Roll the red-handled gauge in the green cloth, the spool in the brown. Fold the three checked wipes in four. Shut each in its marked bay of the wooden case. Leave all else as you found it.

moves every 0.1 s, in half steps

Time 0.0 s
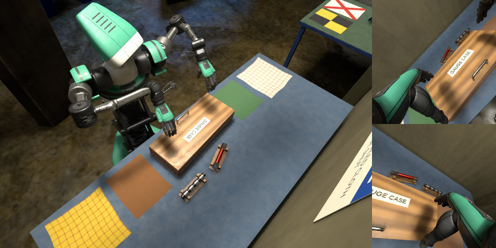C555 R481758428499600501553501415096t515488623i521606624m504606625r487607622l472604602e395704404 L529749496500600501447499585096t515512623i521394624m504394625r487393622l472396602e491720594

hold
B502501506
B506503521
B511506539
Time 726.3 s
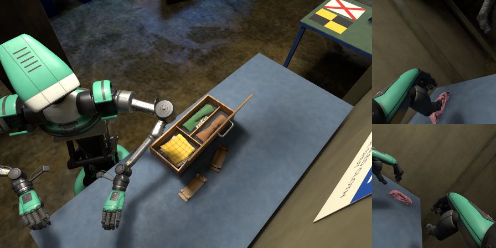C555 R361761311536579450547438436035t515522624i521572626m504572625r487572621l472575610e251720367 L425771309491573433510568573035t515479624i521428625m504428625r488428622l473425609e480724424

L558538451488500502500
L558538451488500502500
L558538451490500503500
L557536449491500502500e488538476
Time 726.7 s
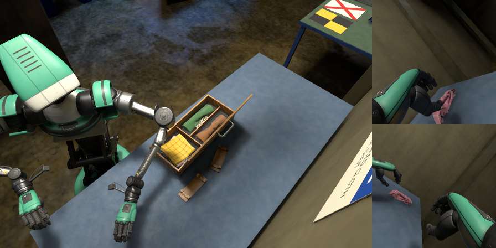C555 R361762311536579450547438436035t515522624i521572626m504572625r487572621l472575610e251720367 L437779299489568428509573568035t515479624i521428625m504428625r488428622l473425609e479733421

L558536448490498500500e486538473
L557534449488498502500e483538470
L552536456491500502500
L543528460493500501500
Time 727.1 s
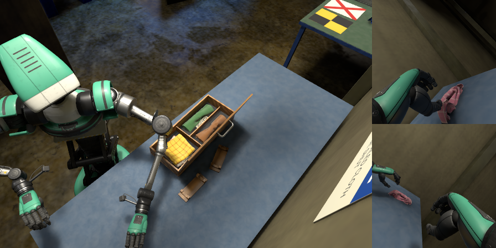C555 R361762311536579450547439436035t515522624i521572626m504572625r487572621l472575610e251720367 L449786288489564424509577563035t515479624i521428625m504428625r488428622l473425609e476740415

L531520472493500501500
L519512482
L509504492
hold
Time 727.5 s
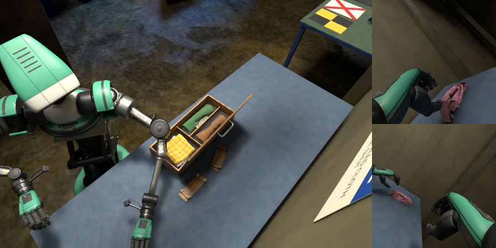C555 R361762311536579450547438436035t515522624i521572626m504572625r487572621l472575610e251720367 L452789285489562422508579561035t515479624i521428625m504428625r488428622l473425609e473743411

hold
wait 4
L499498498
hold
hold
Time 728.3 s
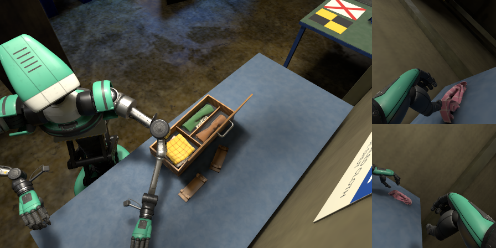C555 R361762311536579450547438436035t515522624i521572626m504572625r487572621l472575610e251720367 L452788285489562422508579561035t515479624i521428625m504428625r488428622l473425609e473743411

hold
L500500497499498498500
L501502494500498497500
L500504487502496493500
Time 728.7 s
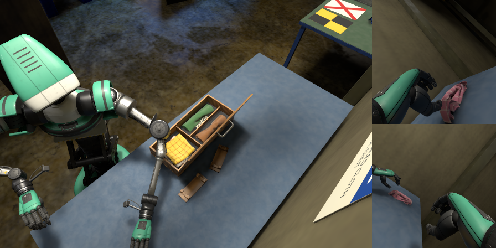C555 R361762311536579450547438436035t515522624i521572626m504572625r487572621l472575610e251720367 L452789284491562422509578561035t515479624i521428625m504428625r488428622l473425609e473743411

L502506480502494490500
L503508475502492490500
L502508470501492489500
L502508470503492487500
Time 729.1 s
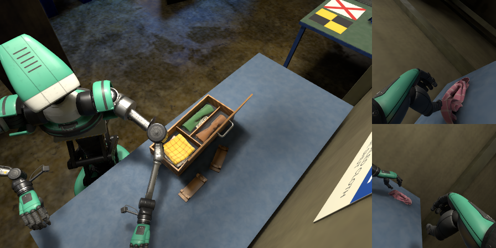C555 R361762311536579450547438436035t515522624i521572626m504572625r487572621l472575610e251720367 L453791278500564423512577563035t515479624i521428625m504428625r488428622l473425609e470744406

L502510470503490487500
L500512472504492489500
L500516474501494492500
L499518480
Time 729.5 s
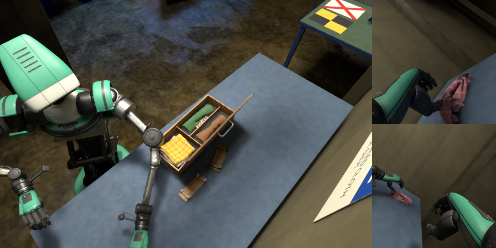C555 R361762311536579450547438436035t515522624i521572626m504572625r487572621l472575610e251720367 L454794273508565424514575565035t515479624i521428625m504428625r488428622l473425609e466746401

L498520488
L498516494502500499500e488502489
L497510497
L497502497
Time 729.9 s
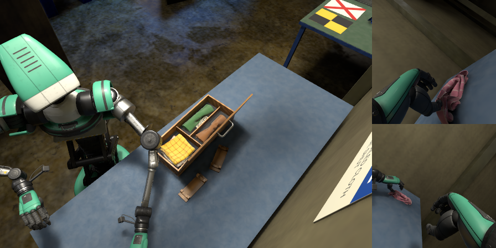C555 R361761311536579450547438436035t515522624i521572626m504572625r487572621l472575610e251720367 L453797271508565424514574565035t515479624i521428625m504428625r488428622l473425609e463747398

L497504497
L496502495
L495500494
L494498492
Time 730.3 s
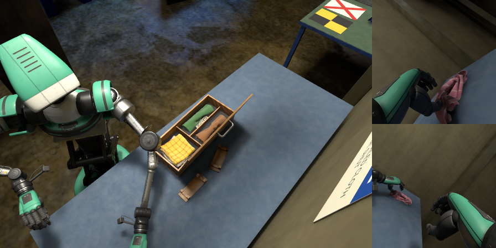C555 R361762311536579450547438436035t515522624i521572626m504572625r487572621l472575610e251720367 L452797270508565425514574566035t515479624i521428625m504428625r488428622l473425609e462748397

L495496491
L497498493
L496498495
hold
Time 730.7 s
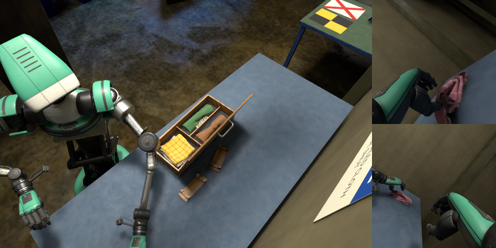C555 R361762311536579450547438436035t515522624i521572626m504572625r487572621l472575610e251720367 L452797269508565425514574566035t515479624i521428625m504428625r488428622l473425609e461748396

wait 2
L500500503t500496500i500504500m500505500r500505500l500504500
L501504504t500495500
L502504506i500504500m500505500r500505500l500505500
L501504504t500496500i500505500m500505500r500505500l500505500
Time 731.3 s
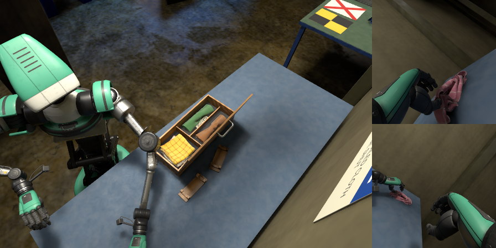C555 R361762311536579450547438436035t515522624i521572626m504572625r487572621l472575610e251720367 L452797269508565425514574566027t515474624i521432625m504433625r488433622l473429609e461748396

L499504506t500497500m500505500r500505500l500505500
L498506504t500497500i500505500m500505500r500505500l500505500
L498504501t500497500i500505500m500505500r500505500l500505500
L496502498t500496500i500505500m500505500r500505500l500505500
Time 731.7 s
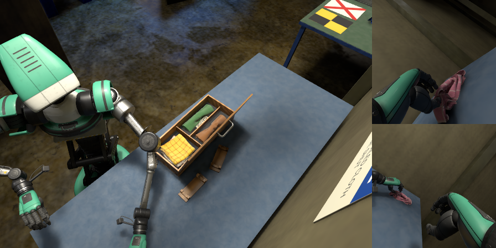C555 R361762311536579450547438436035t515522624i521572626m504572625r487572621l472575610e251720367 L452798270508565424514574565018t515471624i521438625m504439625r488438622l473435609e461749397

L493502498i500505500m500505500r500505500l500505500
L493502498t500496500i500505500m500505500r500505500l500505500
L496500498t500496500i500505500m500505500r500505500l500505500
L497496500t500496500i500505500m500506500r500505500l500505500
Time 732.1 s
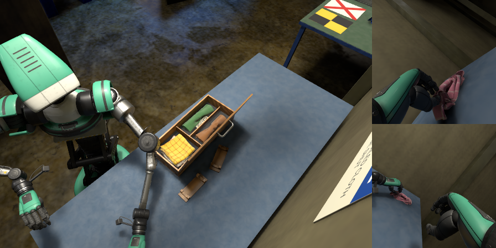C555 R361762311536579450547438436035t515522624i521572626m504572625r487572621l472575610e251720367 L450799270508565424514574565008t515467624i521444626m504445626r488445622l473442609e460749396

Lt500496500i500505500m500506500r500505500l500505500
Lt500496500i500506499m500506499r500505500l500505500
Lt500495500i500506499m500505499r500505500l500506500
Lt500495500i500505499
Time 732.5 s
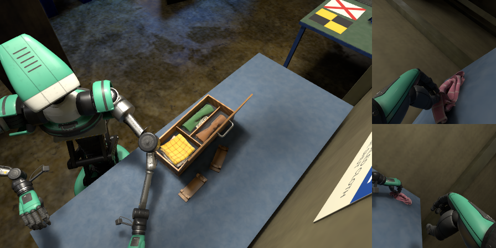C555 R361762311536579450547438436035t515522624i521572626m504572625r487572621l472575610e251720367 L450798270508565424514574565000t515464625i521449625m504451626r488451622l473448610e461749396

Lt500494500
Lt500496499i499502499m500502499
Lt501488496i499506498m500505498
Lt501481493i498510496m501507497
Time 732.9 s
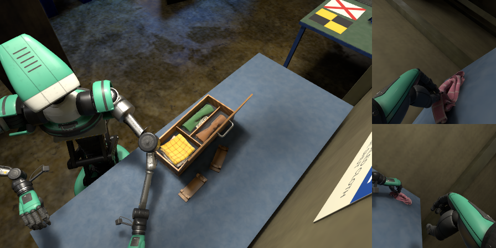C555 R361762311536579450547438436035t515522624i521572626m504572625r487572621l472575610e251720367 L450798270508565424514574565000t515462625i521449626m503452626r488453622l473451609e461749396

Lt502476491i499513495m501508497
Lm501506497
hold
Li497513495
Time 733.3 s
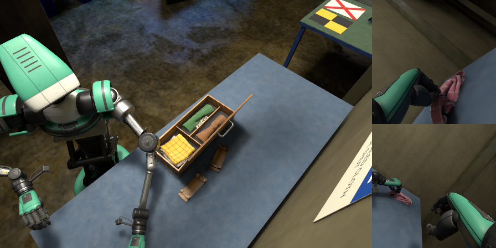C555 R361762311536579450547438436035t515522624i521572626m504572625r487572621l472575610e251720367 L450799270508565424514574565000t514456623i524451625m504455625r488453622l473451609e461749396

Li496512495
L500498500
hold
hold
L500496500
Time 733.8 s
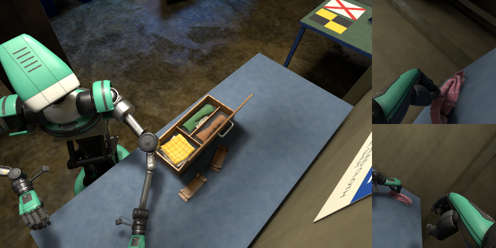C555 R361762311536579450547438436035t515522624i521572626m504572625r487572621l472575610e251720367 L450798270508565424514574565000t514454623i523452625m504454625r488453622l473451609e461749396

L497494500501500502500
L497486500503500503500
L496482498505498503500
L497476497508498504500
